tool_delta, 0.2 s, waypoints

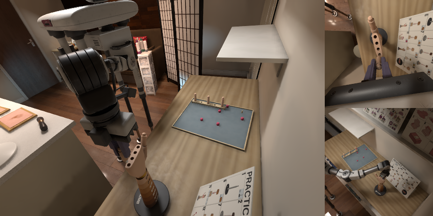R -148 307 243, -1 100 0, 95 1 -30, 15. Base. Camera 680, -8 60 80, 99 14 0

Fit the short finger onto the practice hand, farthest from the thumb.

R499502509500500500485 B500500500
